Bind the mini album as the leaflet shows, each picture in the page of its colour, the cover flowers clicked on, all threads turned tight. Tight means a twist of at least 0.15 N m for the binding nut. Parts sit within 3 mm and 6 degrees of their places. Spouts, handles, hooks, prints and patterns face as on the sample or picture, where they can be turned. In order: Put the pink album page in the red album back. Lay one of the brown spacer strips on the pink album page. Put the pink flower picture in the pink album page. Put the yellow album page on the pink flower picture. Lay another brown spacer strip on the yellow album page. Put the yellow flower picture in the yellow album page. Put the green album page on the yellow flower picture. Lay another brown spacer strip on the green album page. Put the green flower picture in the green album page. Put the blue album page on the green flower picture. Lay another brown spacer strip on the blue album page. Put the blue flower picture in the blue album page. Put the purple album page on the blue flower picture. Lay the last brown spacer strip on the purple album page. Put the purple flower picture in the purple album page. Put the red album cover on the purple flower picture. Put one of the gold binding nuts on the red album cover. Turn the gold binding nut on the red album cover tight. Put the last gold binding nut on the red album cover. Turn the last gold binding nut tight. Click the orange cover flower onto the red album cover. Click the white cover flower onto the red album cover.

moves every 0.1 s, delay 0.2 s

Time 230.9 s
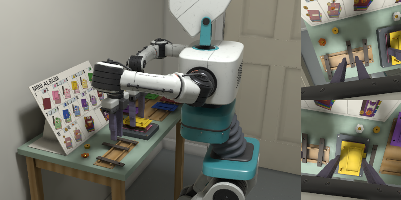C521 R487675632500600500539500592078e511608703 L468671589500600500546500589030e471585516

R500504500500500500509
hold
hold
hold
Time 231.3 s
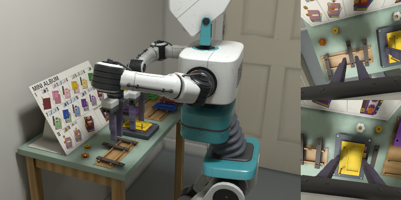C521 R487678632500600500539500592078e511610703 L468671589500600500546500589030e471585516

hold
R500499500
R500494500
R500487501
R499476504
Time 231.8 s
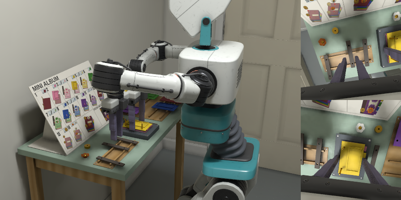C521 R487678632500600500539500592087e511610703 L468671589500600500546500589030e471585516

R498470511500500500466 L500499500
R495477527 L501494501
R493489543 L502488505
R492497550 L508486518
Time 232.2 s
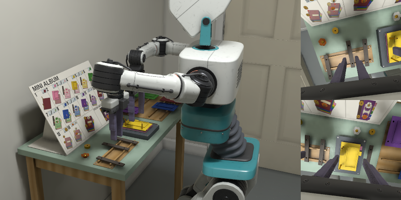C521 R486667635500600500539500592087e512606705 L468671589500600500546500589030e471585516

R492501552e529498529 L513490530
R491502552 L514506532
R491501552 L512520527
R491502551 L507522515e494506520
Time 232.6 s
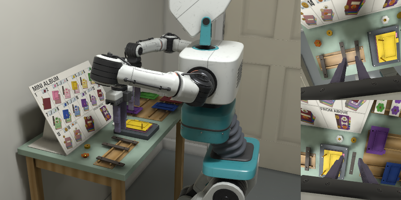C521 R482666657500600500539501592053e523605718 L472666598500600500546501589030e469582523

R491502551 L502517506
R491501551 L500509501
R490501551
R491501551e514497508
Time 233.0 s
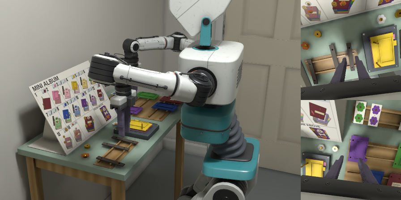C521 R477667680500600499539501592053e535605727 L475675604500600499545501589030e466584533

R491501552
R491501552501500500500
R491502551
R491502551
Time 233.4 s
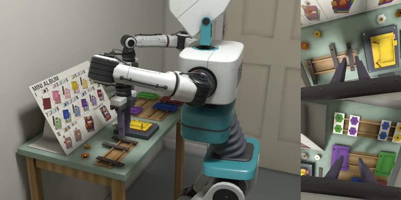C521 R473667703500600499539501592053e542605731 L475675604500600500546500589030e465584533

R491502551
R491502551
R491501551e491497497
R490501551e487496494
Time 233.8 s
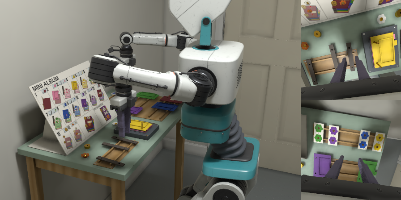C521 R469668726500600500539500592053e544606732 L475675604500600500546500589030e465584533

R490502549e482498491
R491508542e479501489
R493513534
R495514519
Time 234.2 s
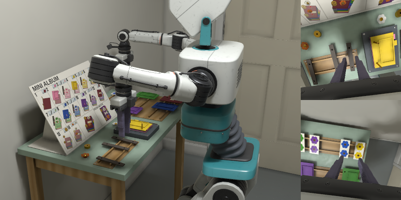C521 R465669748500600499539501592053e538605729 L475675604500600500546500589030e465584533

R497512507
R499507501
R499503500
hold
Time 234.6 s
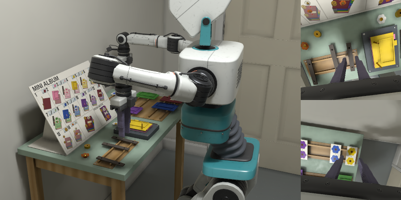C521 R463675756500600500539500592053e532607725 L475675604500600500546500589030e465584533

hold
L500507500
L500514500
L500516500
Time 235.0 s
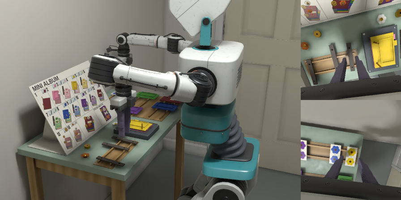C521 R463675755500600500539500592053e532607725 L475675604500600500546500589030e465584533

L500513499
L500507499
L500502500
hold
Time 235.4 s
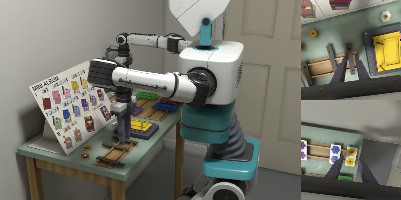C521 R463675755500600500539500592053e532607725 L475681603500600500546500589030e464587534

L500500500500500500484
hold
hold
hold
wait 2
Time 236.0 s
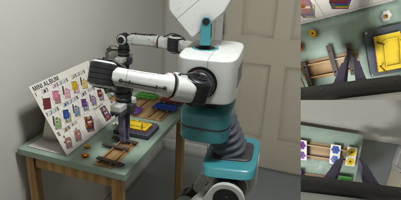C521 R463675755500600500539500592053e532607725 L475682603500600500546500589017e464588534

L500499500500500500496
L500493501
L500485501
L500472500
L501463503
L509469520500498500500e503481517
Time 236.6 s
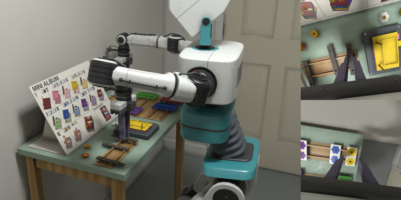C521 R463675755500600500539500592053e532607725 L475678604500600500546500589017e465586534

L516481537500496500500e500486539
L518491544500496500500e500492547
L517499541500497499500e501497543
L511505528501498500500
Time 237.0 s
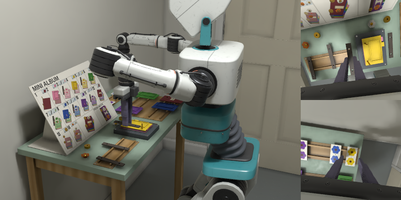C521 R463675755500600501539500592053e532607725 L478665612500600500543501590017e466579541

L505508514
L502506504
hold
L500500500
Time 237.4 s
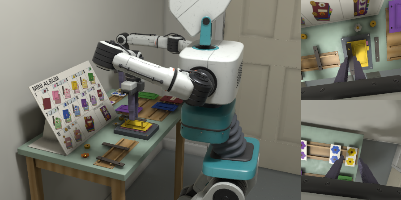C521 R463675755500600500539500592053e532607725 L483667625500600500540501592017e466579555

hold
hold
L499502500
L498504500500499500500
L499505500
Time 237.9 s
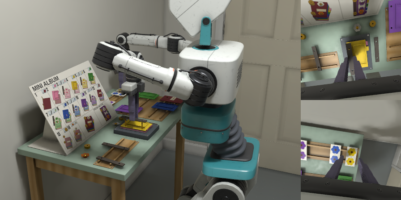C521 R463675755500600500539500592053e532607725 L483667625500600500540500592017e466579555

L500505500
hold
R500500500
hold
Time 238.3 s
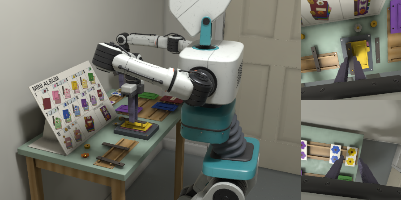C521 R463675755500600500539500592053e532607725 L483669625500600500539500592017e466580555

L500500500
R500501500 L500501500
R499507501 L500507500
R498514502 L500514500
R498516501 L500515500
R499513500 L500512500
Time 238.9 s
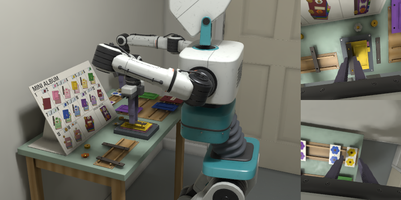C521 R463677756500600500539500592053e532608725 L483672625500600500539500592017e466581556

R500507500 L500506500
hold
hold
R500500500500500500484 L500500500500500500510
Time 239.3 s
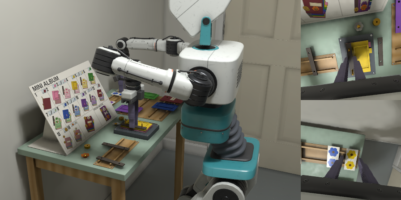C521 R462682756500600500539500592053e530610724 L483676625500600500539500592017e465584556

L500500500500500500509
hold
hold
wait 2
R500499500
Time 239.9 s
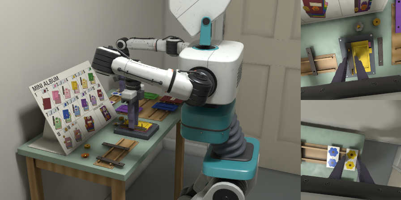C521 R462682756500600500539500592040e530610724 L483676625500600500539500592026e465584556

R500494500 L500495500
R500487500 L499489499
R501475498 L497480495
R501466493 L495474489500501500504
R504468478 L489481475
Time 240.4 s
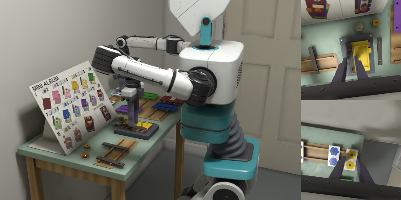C521 R462678756500600500539500592040e531609724 L483672625500600500539500592026e465583556

R508476463e523490514 L482491462e501495457
R509487453e522494513 L479497456500501499500e503499452
R510496449e517499509 L479499456e505503452
R510500448 L479502456499501500500e507507454
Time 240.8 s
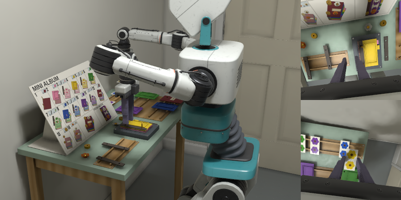C521 R465665744499600501539499592040e538604728 L477665612500600501540500592030e466579542

R510501448 L480505458e509508458
R510501447 L485515468499501501500e507509470
R510501447 L491523480
R510501448 L495521491
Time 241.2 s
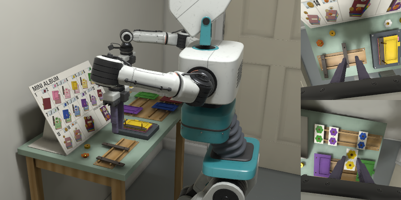C521 R469665721499600501539499592040e544604732 L468667593500600501541499591030e469582521

R510501447 L498514497
R509501447e490498494 L500506500
R509501448
R509500448
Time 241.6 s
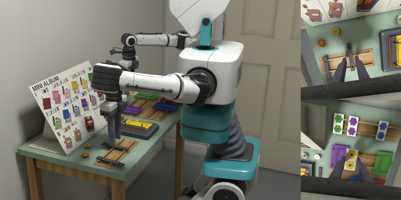C521 R474665698500600501539499592040e542605731 L466675589500600500542500591030e470586517

R510501448 L500501500
R510500449
R509500449 L500500500
R509500448e475496480
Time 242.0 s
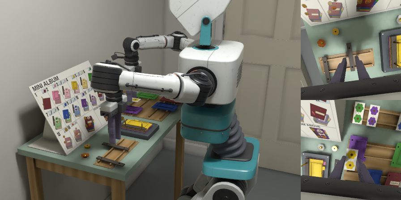C521 R479665675500600501539499592040e535604727 L467675590500600500542500591030e469586518

R510500448
R510499449
R509500451
R508503457
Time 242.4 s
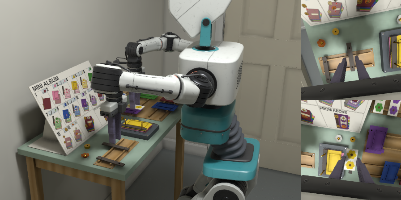C521 R484665652500600501539499592040e523603718 L466675590500600500542500591030e470586518

R506507465
R503515480
R501521493
R501520499
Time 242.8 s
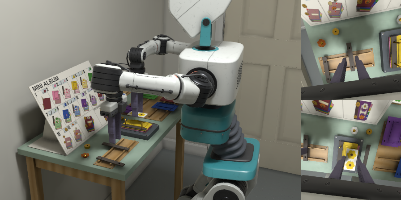C521 R487667635500600501539499592040e513604706 L467675590500600500542500591030e470586518

R501515500
R500508500
hold
hold
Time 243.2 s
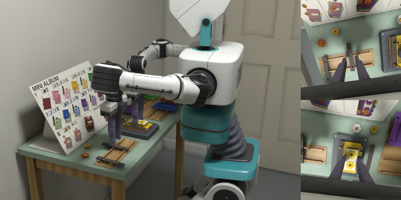C521 R488675634500600500539500592040e512609705 L467675590500600500542500591030e470586518

R499502501
R499503501500500500510
R499503501500500500508
hold
hold
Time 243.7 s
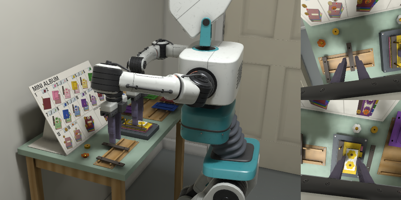C521 R487676634500600500539500592040e512609705 L467675590500600500542500591030e470586518

R500500500
hold
R500499500
R500494500
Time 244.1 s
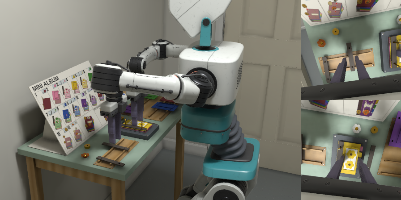C521 R487676634500600500539500592048e513609705 L467675590500600500542500591030e470586518

R500488501
R501479507
R502473516500500500540
R503481532500500500540e520487525
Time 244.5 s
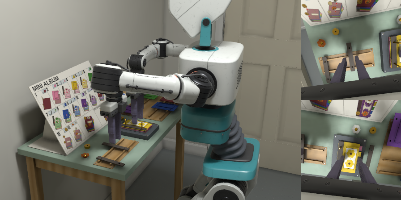C521 R487672635500600500539500592048e513608705 L466675590500600500542500591030e470586518

R504493545500500500540
R505501551500500500540
R505503551500500500538
R506502551
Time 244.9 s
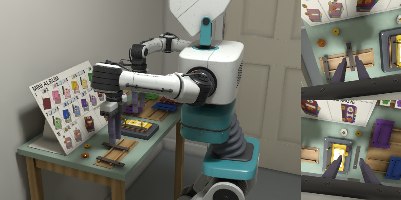C521 R488666651500600500539500592073e521604715 L467675590500600500542500591030e470586518

R506502552
R505502552
R505502552
R505502552
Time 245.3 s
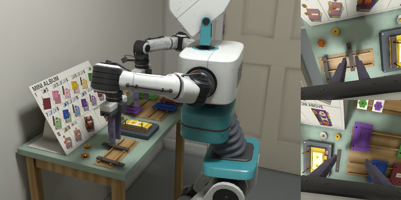C521 R490667674500600499539501592100e538605729 L467675590500600500542500591030e470586518

R505502551e532497511
R505502551
R505502551
R505502552501500499500
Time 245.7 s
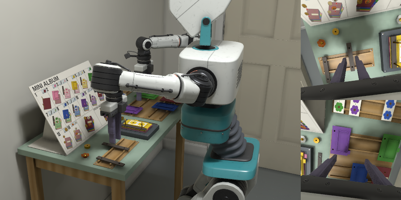C521 R492668697500600499539501592100e555606736 L467675590500600500542500591030e470586518

R505502552
R505502551
R505503550
R504508543
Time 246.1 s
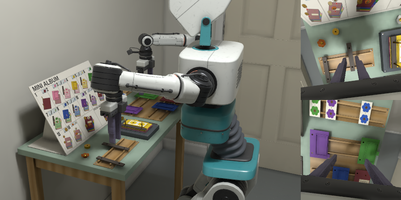C521 R494669720501600500539500592100e566606738 L466675590500600500542500591030e470586518

R503514533
R502515519
R501513507e502500500
R500507501e501499500
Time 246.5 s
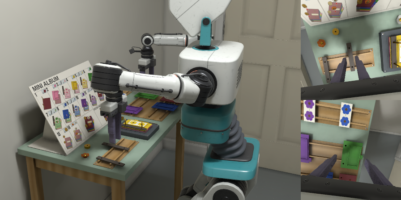C521 R496673737500600500539500592100e571607739 L466675590500600500542500591030e470586518

Re501499500
hold
hold
R500508499
R499515499
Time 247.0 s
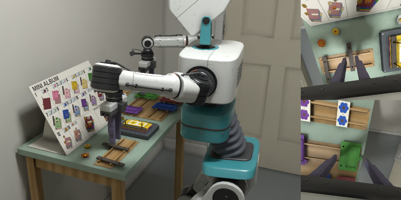C521 R496676738500600500539500592100e571607739 L467675590500600500542500591030e469586518

R499516500
R500513500
hold
R500502500
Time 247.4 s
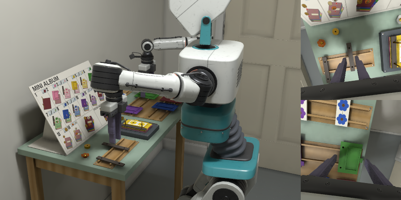C521 R495681738500600500539500592100e570608739 L467675590500600500542500591030e469586518

hold
R500500500500500500485
hold
hold
hold
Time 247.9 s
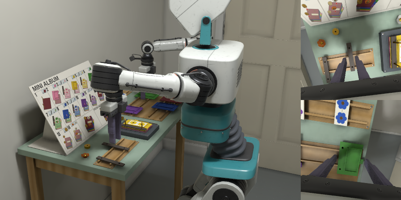C521 R496682738500600500539500592100e570609739 L467675590500600500542500591030e469586518

hold
hold
R500497500500500500496
R500491500
R500480498
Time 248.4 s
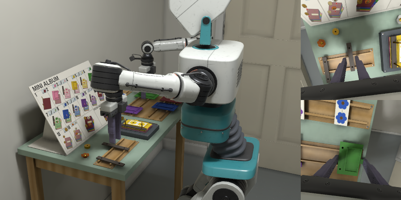C521 R496682738500600500539500592088e570609739 L467675590500600500542500591030e469586518

R500469496
R499466486
R497471470
R495481456e489494500
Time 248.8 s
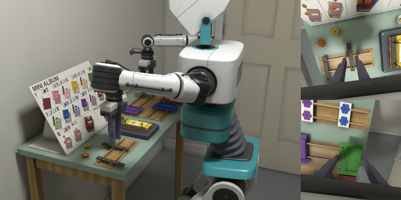C521 R495672736500600500539500592088e571607739 L467675590500600500542500591030e469586518

R494492449e485496500
R494499447e482499499
R495501447499500500500e478500497
R495500447e475500495
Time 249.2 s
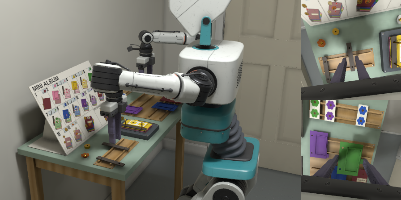C521 R494665716500600501539499592088e566605738 L467675590500600500542500591030e469586518

R494500446e470500493
R494500446e467500491
R495500447e465500488
R495500447e465498485
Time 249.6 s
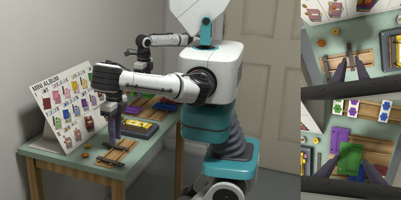C521 R492665692500600501539499592088e555605736 L466675590500600500542500591030e469586518

R494500447
R494500447
R495500447
R495500447
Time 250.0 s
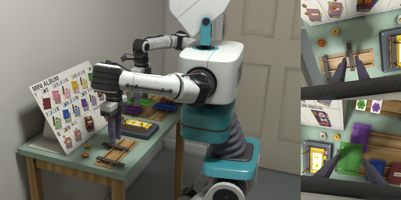C521 R490665669500600501539499592088e538604729 L467675590500600500542500591030e469586518

R494500447
R494501449e467498467
R496501454e473497469
R497503467e482499477
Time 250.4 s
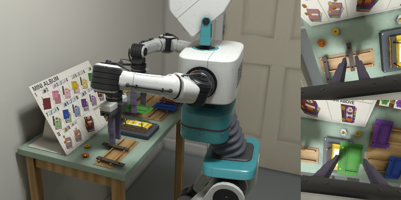C521 R488665645501600501539499592088e520604715 L466675590500600500542500591030e469586518

R498508483
R499508493
hold
hold
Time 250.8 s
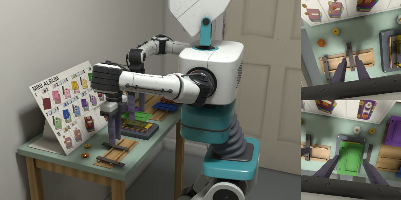C521 R487668633500600501539499592088e512604704 L466675590500600500542500591030e470586518

hold
R500501501
R499504501
R499505501
R500505500
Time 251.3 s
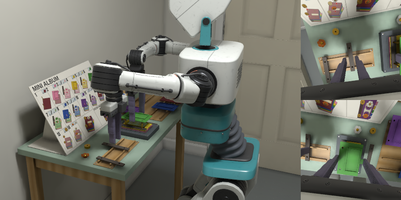C521 R487668633500600500539500592088e511604704 L467675590500600500542500591030e470586518

R500504500
hold
hold
hold
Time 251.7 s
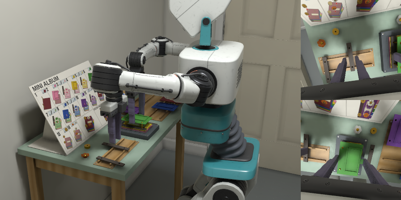C521 R487670633500600500539499592088e511606704 L467675590500600500542500591030e470586518

R500507500 L500507500
R500514500 L500514500
R500515500 L500516500
R500511500 L500513500
R500506500 L500507500
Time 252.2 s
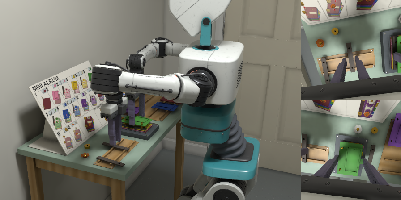C521 R487673633500600500539499592088e511607704 L467678590500600500542500591030e469588518

hold
hold
R500501500500500500510 L500500500500500500484
R500501500500500500509
